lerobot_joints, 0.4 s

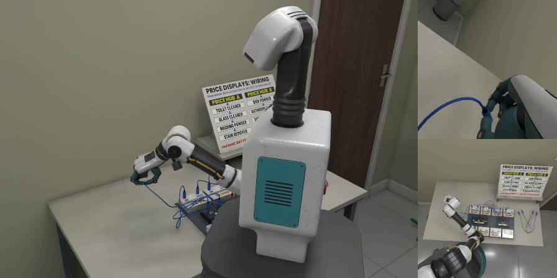R joints 7 25 117 28 -78 -23, 480 -311 158, 20 -21 -96, 86 51 7, 2, tips 18 34 106, 19 58 108, 7 45 63, -10 43 56, -22 42 51. Torso joints 430. Base. Camera -63 786 899, 25 -87 -42, -96 -28 2
{"j1.pos": 7.0, "j2.pos": 24.8, "j3.pos": 117.4, "j4.pos": 28.2, "j5.pos": -77.7, "j6.pos": -22.8, "grip.pos": 2, "thumb_x.pos": 17.8, "thumb_y.pos": 34.4, "thumb_z.pos": 106.0, "index_x.pos": 18.9, "index_y.pos": 57.6, "index_z.pos": 107.7, "middle_x.pos": 6.8, "middle_y.pos": 44.7, "middle_z.pos": 63.1, "ring_x.pos": -9.9, "ring_y.pos": 42.8, "ring_z.pos": 56.2, "little_x.pos": -21.6, "little_y.pos": 41.6, "little_z.pos": 51.1, "t1.pos": 430.2, "forward.pos": 0.0, "left.pos": 0.0, "turn_left.pos": 0.0}

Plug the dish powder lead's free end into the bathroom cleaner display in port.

{"j1.pos": 0.0, "j2.pos": 23.7, "j3.pos": 122.5, "j4.pos": 17.9, "j5.pos": -75.2, "j6.pos": -3.7, "grip.pos": 1, "thumb_x.pos": 18.2, "thumb_y.pos": 39.2, "thumb_z.pos": 103.6, "index_x.pos": 19.4, "index_y.pos": 52.7, "index_z.pos": 105.4, "middle_x.pos": 6.8, "middle_y.pos": 44.8, "middle_z.pos": 63.1, "ring_x.pos": -10.0, "ring_y.pos": 42.7, "ring_z.pos": 55.9, "little_x.pos": -20.9, "little_y.pos": 40.7, "little_z.pos": 51.9, "t1.pos": 430.2, "forward.pos": -0.1, "left.pos": 0.1, "turn_left.pos": 0.0}
